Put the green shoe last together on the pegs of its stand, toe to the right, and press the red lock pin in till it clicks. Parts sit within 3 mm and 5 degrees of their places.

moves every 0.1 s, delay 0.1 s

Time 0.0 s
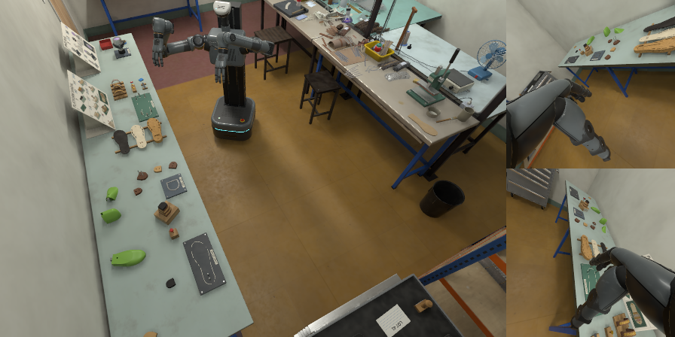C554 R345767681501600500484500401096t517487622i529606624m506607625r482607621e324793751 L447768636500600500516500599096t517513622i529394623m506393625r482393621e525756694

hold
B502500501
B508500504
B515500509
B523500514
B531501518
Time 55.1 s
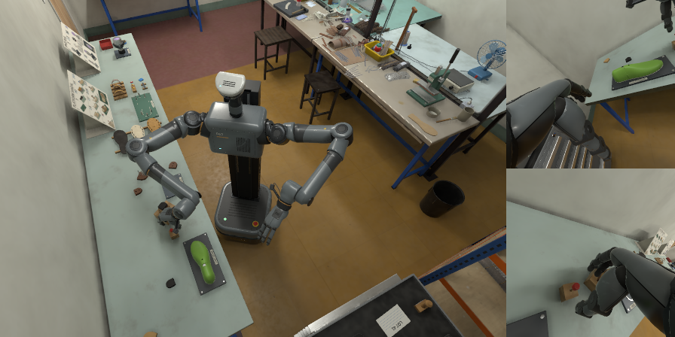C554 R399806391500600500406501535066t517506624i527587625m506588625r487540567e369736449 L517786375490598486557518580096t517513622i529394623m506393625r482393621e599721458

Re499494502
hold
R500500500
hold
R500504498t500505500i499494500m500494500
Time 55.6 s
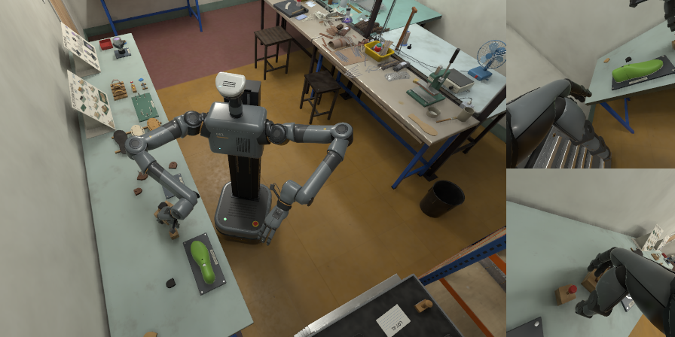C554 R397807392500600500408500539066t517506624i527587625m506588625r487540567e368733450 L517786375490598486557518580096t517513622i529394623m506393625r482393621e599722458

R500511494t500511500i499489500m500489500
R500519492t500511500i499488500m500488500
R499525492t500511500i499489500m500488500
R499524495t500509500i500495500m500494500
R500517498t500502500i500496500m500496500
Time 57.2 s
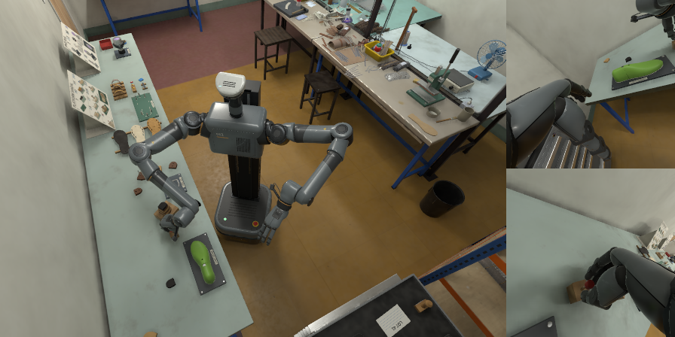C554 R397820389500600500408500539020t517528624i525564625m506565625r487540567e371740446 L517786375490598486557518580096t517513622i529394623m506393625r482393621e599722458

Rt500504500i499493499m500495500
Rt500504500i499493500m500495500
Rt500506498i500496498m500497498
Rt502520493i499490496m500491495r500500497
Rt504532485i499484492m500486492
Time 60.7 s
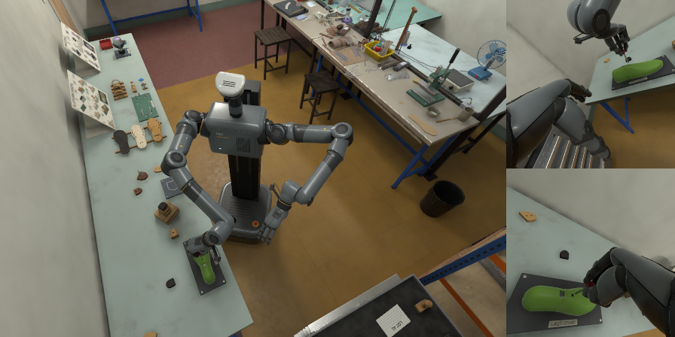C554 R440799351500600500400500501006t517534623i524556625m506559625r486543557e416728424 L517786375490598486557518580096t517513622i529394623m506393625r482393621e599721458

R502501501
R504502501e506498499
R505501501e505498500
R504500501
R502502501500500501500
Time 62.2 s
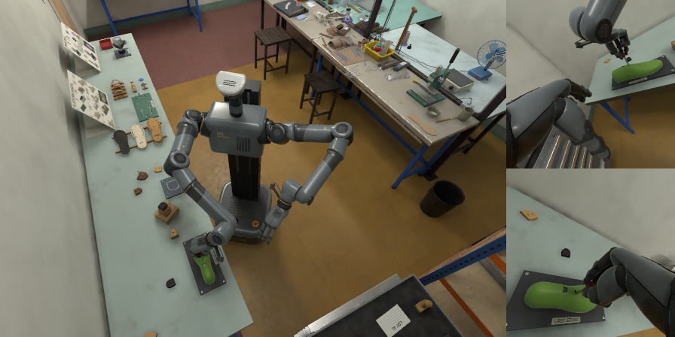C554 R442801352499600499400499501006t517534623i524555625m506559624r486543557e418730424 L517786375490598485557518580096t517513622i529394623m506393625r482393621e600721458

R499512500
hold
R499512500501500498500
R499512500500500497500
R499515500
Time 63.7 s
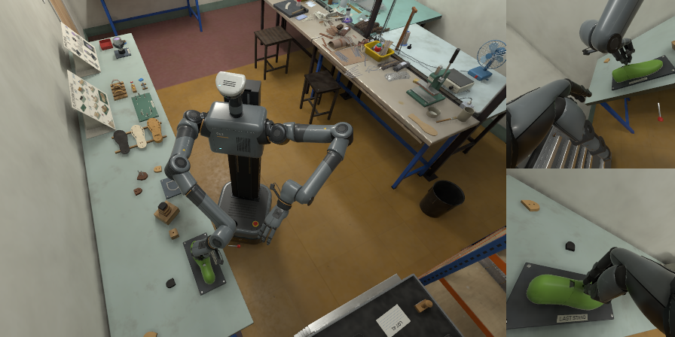C554 R441812352501600499400501501000t516540623i524552625m506552624r487540565e418735423 L517786375490598485557518580096t517513622i529394623m506393625r482393621e600721458

Rt503520492i499489495m500492495r500501498
Rt503520492i499489495r500500497
Rt502511496i499493497m500496498r500500497
Rt501501499i500498499m500501500r500500497
Rt501499500i500499500m500502501r500500497
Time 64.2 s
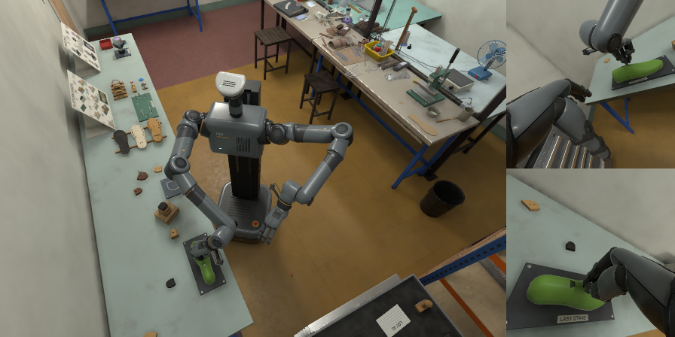C554 R441812352501600499400501501000t516543622i524552625m506550623r487540563e418735423 L517786375490598486557518580096t517513622i529394623m506393625r482393621e599721458

Rr500500497
Rr500501498
Ri500498499m500499500
Rr500501500
Rr500500501
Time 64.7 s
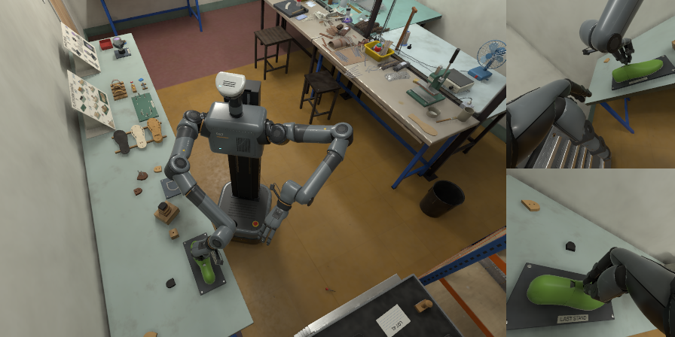C554 R441812352501600499400501501000t516541623i524552625m506551624r487541560e418735423 L517786375490598486557518580096t517513622i529394623m506393625r482393621e599721458

hold
R500496500t500499500i500501500m500502500r500500501
R500488500t500490501i501510501m500511501r500499503
R500476501t500480501i502523502m500520501r500499505
R499466501t500479500i502521500m500519500r500499505
R496458502t500486500i501514499m500515500
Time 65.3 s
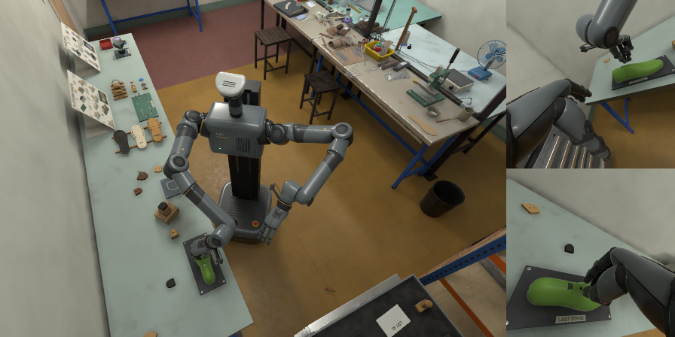C554 R441806352501600499400501501013t516532624i525562626m506561625r487540564e417732423 L517786375490598486557518580096t517513622i529394623m506393625r482393621e599721458

R491454506501499501500e486472507
R484455511501497501500e478468511
R476460517500496501500m500501500e469469515
R471464521500495501500
R469466522501495501500
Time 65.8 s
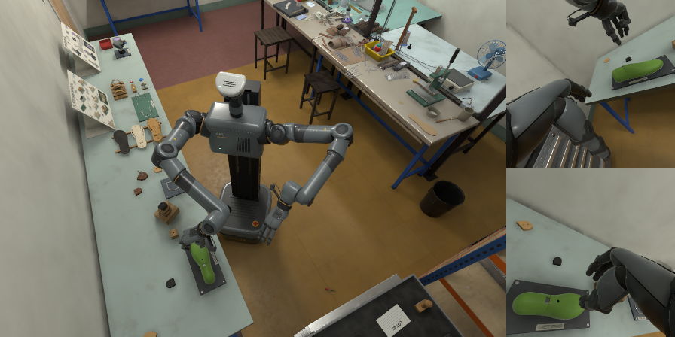C554 R435783356500600499400500497042t516518624i526576625m506576625r487540566e406717429 L517786375490598486557518580096t517513622i529394623m506393625r482393621e600721458

R468467522501495502500
R468468522501494502500
R469468523501494502500
R469467523501495502500e472483531
R469467523501495502500e474484533
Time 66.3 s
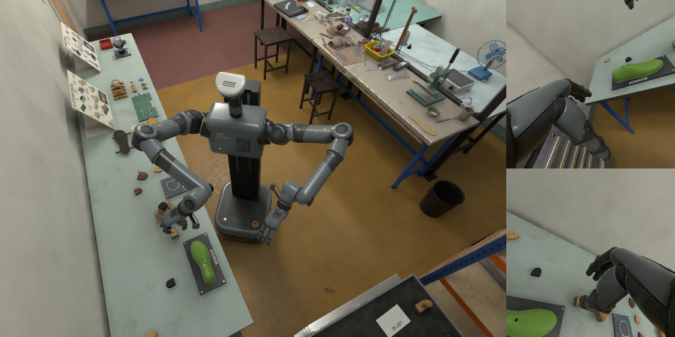C554 R417764369497600499401497486042t516518624i526576625m506576625r487540567e386705443 L517786375490598486557518580096t517513622i529394623m506393625r482393621e599721458

R469467522500495502500
R469467522500495502500
R469467522501494502500
R470468522501495501500
R471470520500495501500
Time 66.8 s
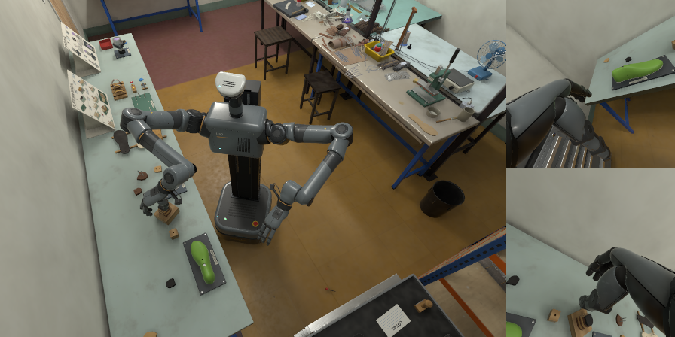C554 R400746382494600498403493475042t516518624i526576625m506576625r487540567e372700462 L517786375490598486557518580096t517513622i529394623m506393625r482393621e599721458

R476475517500496502500
R483482512500497501500
R490489507
hold
R499499500501500501500
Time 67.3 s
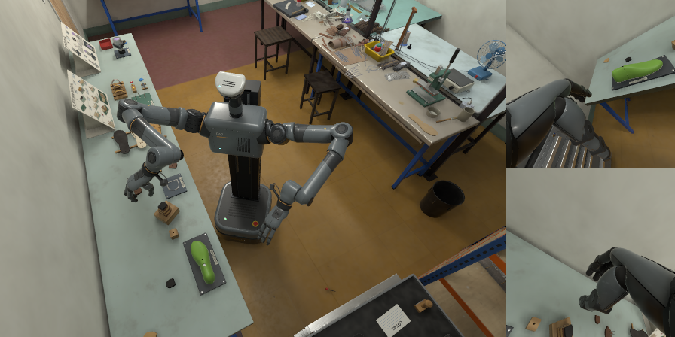C554 R388734390493600497405492469042t516518624i526576625m506576625r487540567e366701475 L517786375490598486557518580096t517513622i529394623m506393625r482393621e600721458

hold
hold
B500500502
B500500506
B500500514
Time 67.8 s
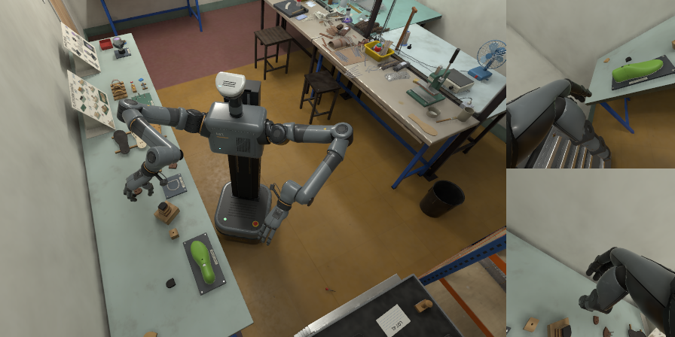C554 R388734390492600497406491468042t516518624i526576625m506576625r487540567e366700474 L517786375490598486557518580096t517513622i529394623m506393625r482393621e600721458

R501500500 B500500522
R502500500 B500500530
R502500500 L502500500 B500500536
B500500542
R501500500 B500500547
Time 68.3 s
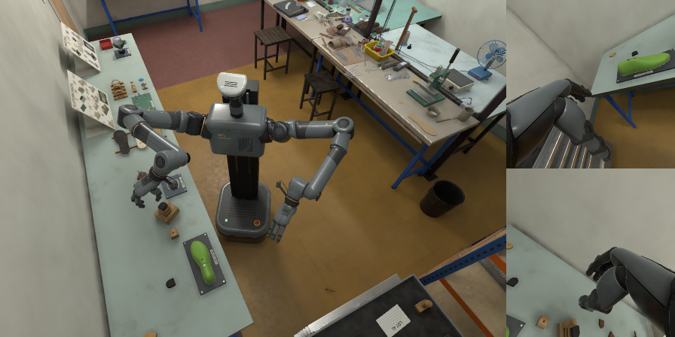C554 R399734382492600497409491460042t516518624i526576625m506576625r487540567e369700464 L529786378491598485549518585096t517513622i529394623m506393625r482393621e604721469

B500500553
B500500558
L501500501 B500500563
R501499500 B500500568
B500500573
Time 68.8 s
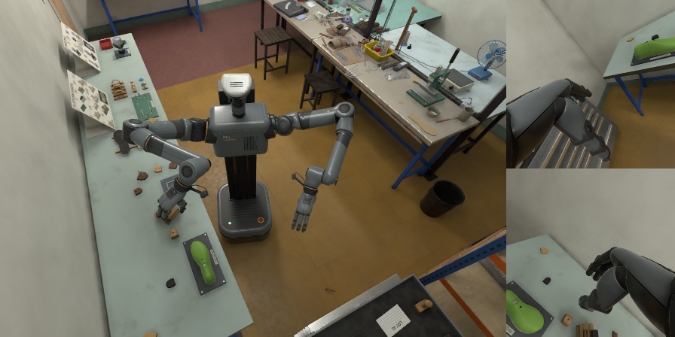C554 R428734367493600495419492442042t516518624i526576625m506576625r487540567e381700442 L555786391495598483531518594096t517513622i529394623m506393625r482393621e609721495

B500500576
R501500500 B500500578
B500500581
B500500583
B500500584
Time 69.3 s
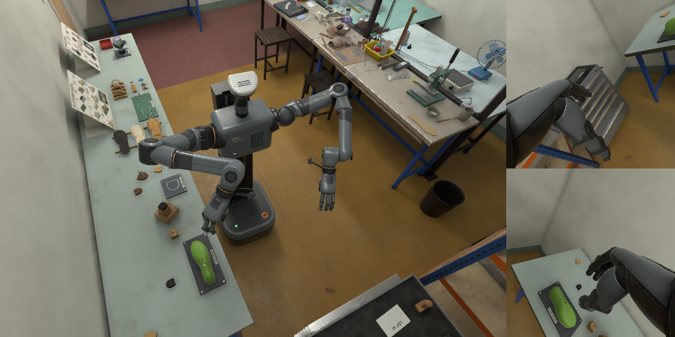C554 R471734358495600493439492421042t516518624i526576625m506576625r487540567e405700415 L586786417500598482503518598096t517513622i529394623m506393625r482393621e607721533

B500500584
L500499501 B500500583
B500500583
B500500581
B500500579
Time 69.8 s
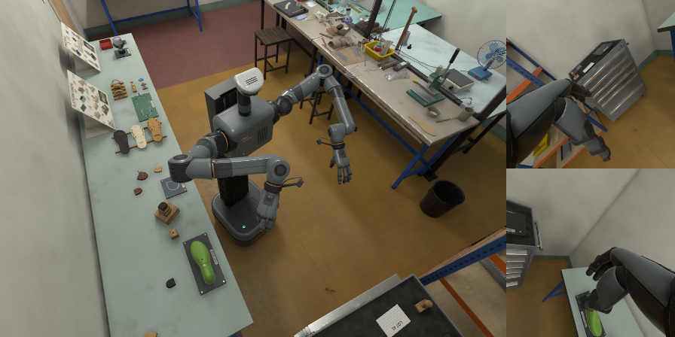C554 R519734362497600492467491406042t516518624i526576625m506576625r487540567e438700396 L609786455505598483472518594096t517513622i529394623m506393625r482393621e593721571

B500500576
B500500573
B500500569
R499500500 B500500563
B500500558
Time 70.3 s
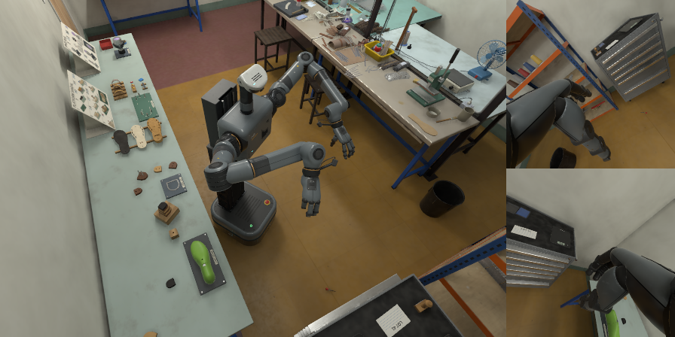C554 R559734379499600491495491401042t516518624i526576625m506576625r487540567e472700388 L619786493510598485446518582096t517513622i529394623m506393625r482393621e571721600

L499500499 B500500553
R499500499 B500500548
L500500499 B500500541
B500500535
R499500499 B500500528
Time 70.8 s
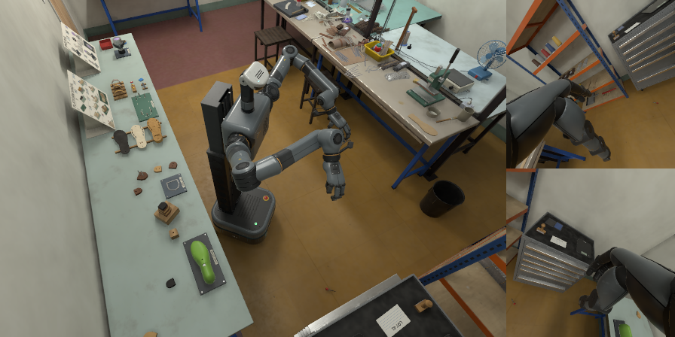C554 R583734396501600491515491401042t516518624i526576625m506576625r487540567e495700389 L620786520512598487431518570096t517513622i529394623m506393625r482393621e552721616

B500500521
B500500514
R499500499 L500500498 B500500507
B503500502
B510500499
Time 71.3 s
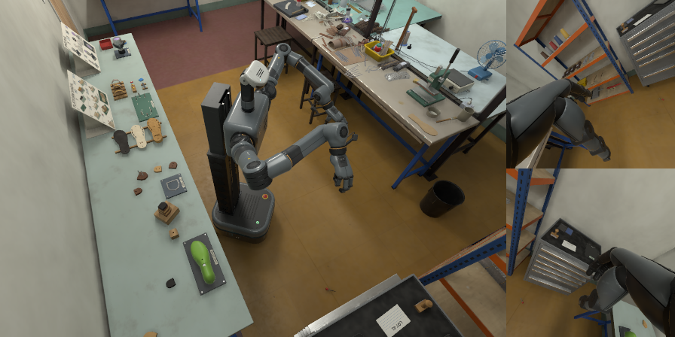C554 R590734404502600491522491403042t516518624i526576625m506576625r487540567e504700390 L619786530513598488426518565096t517513622i529394623m506393625r482393621e544721621

B520500499
B530500499
B539500500
B547500500
B553500500
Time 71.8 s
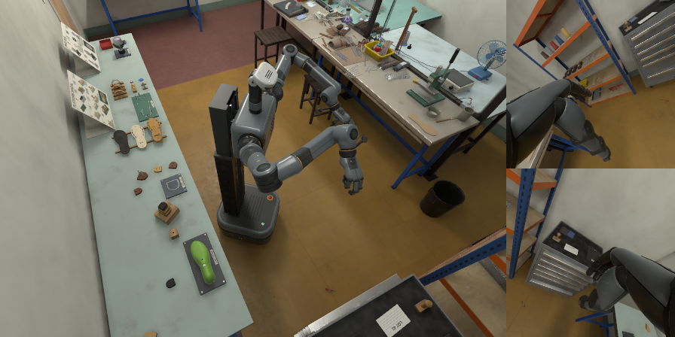C554 R602734400502600491522491403042t516518624i526576625m506576625r487540567e516700386 L630786526514598488426518565096t517513622i529394623m506393625r482393621e556721617

B559500499
B563500499
B566500499
B567500500
B567500500
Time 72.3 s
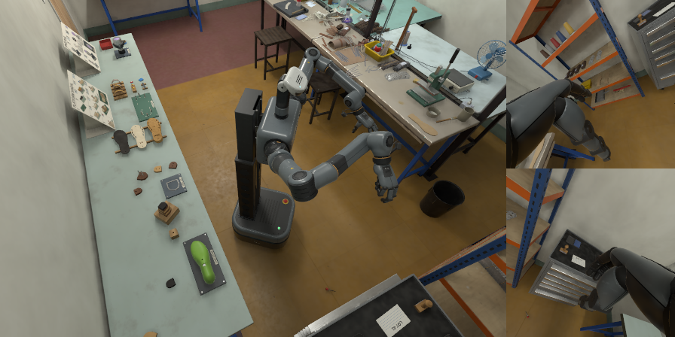C554 R634734391502600492521491403042t516518624i526576625m506576625r487540567e547700377 L662786517513598488426518565096t517513622i529394623m506393625r482393621e588721608

B565500500
B561500499
B556500499
R498499500 B550500500
B544500500
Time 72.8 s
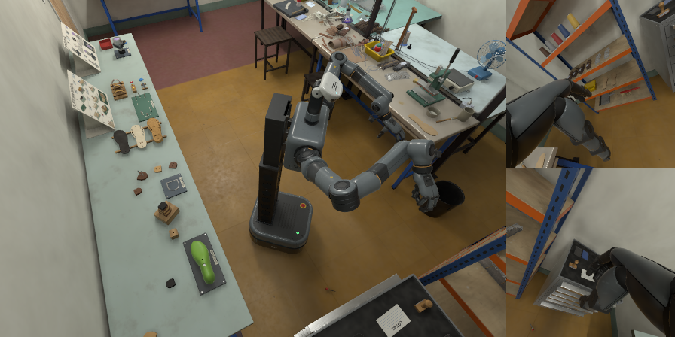C554 R668734381501600492521492403042t516518624i526576625m506576625r487540567e581700368 L696786507513598488426517565096t517513622i529394623m506393625r482393621e622721598

B535500500
B526500500
L497498501 B516500500
B506500499
B500500495
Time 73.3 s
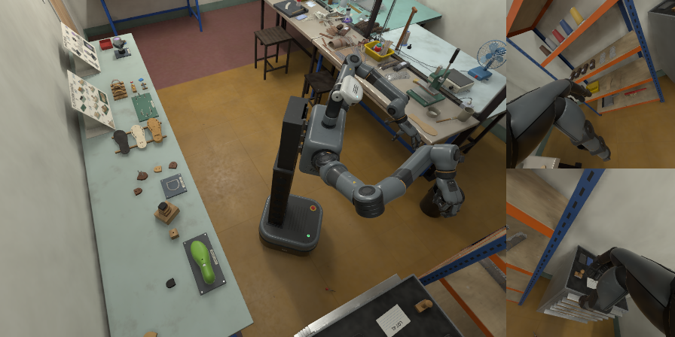C554 R685735376501600492521492403042t516518624i526576625m506576625r487540567e597700363 L714786502513599489426517565096t517513622i529394623m506393625r482393621e639721594

B499500486
B500500475
R501501498 L501501498 B500500465
B500500457
R499500498 L500499498 B500500449
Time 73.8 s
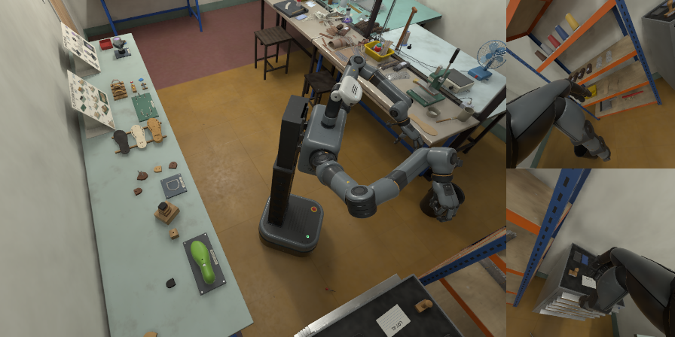C554 R677734370501600491515491401042t516518624i526576625m506576625r487540567e589700362 L714786494512598487431518570096t517513622i529394623m506393625r482393621e646721589

B500500442
R498499500 B500500436
B500500430
L500500499 B500500425
R499500499 B500500422
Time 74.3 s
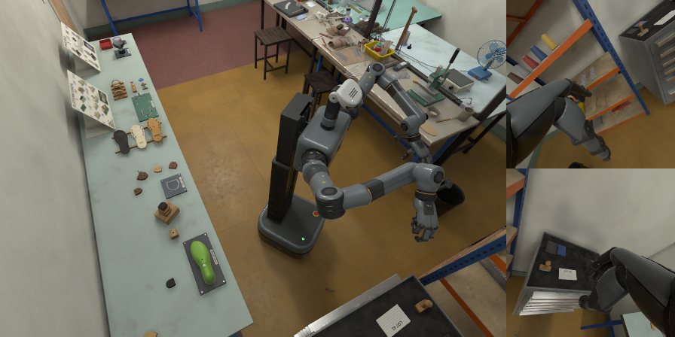C554 R649734349499600491492491401042t516518624i526576625m506576625r487540567e562701362 L713786462509598485448518584096t517513622i529394623m506393625r482393621e669722570

B500500421
B500500420
R499500501 B500500421
L500500500 B500500422
R500500500500501500500 B500500425
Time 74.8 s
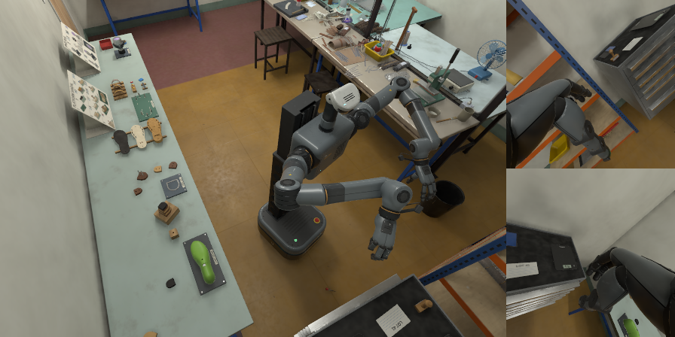C554 R605734334497600492463491407042t516518624i526576625m506576625r487540567e526701371 L701786422504598483476517595096t517513622i529394623m506393625r482393621e691722539

B500500430
B500500436
R501500501 B500500442
L501500501 B500500449
L501500501 B500500458
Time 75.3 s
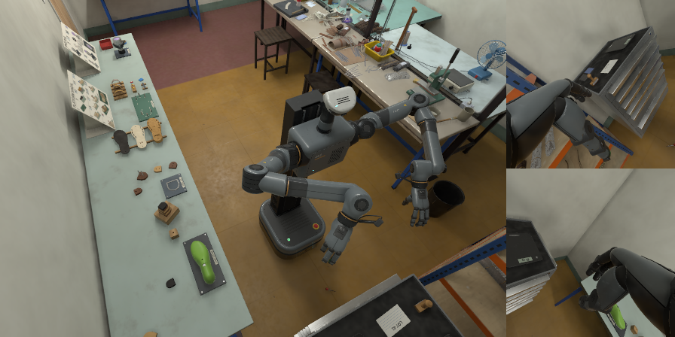C554 R566734331495600493440492421042t516518624i526576625m506576625r487540567e500701388 L681786391500598483501517598096t517513622i529394623m506393625r482393621e702722507

R501499500 B500500467
B500500476
L501500501 B500500485
R502500501500499500500 L502500502
hold
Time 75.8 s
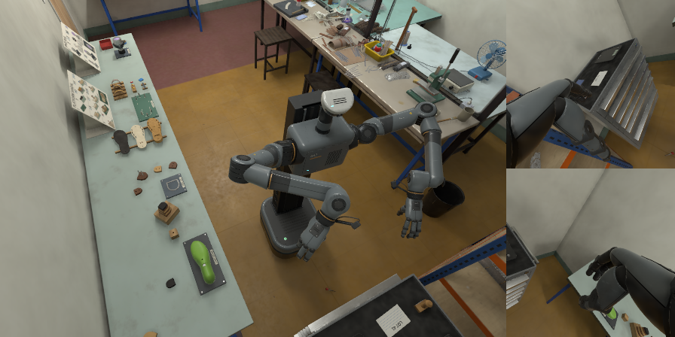C554 R549734333494600494431492428042t516518624i526576625m506576625r487540567e489701397 L670786380498598483513517598096t517513622i529394623m506393625r482393621e704722492

hold
hold
hold
hold
R500501500 L500501500
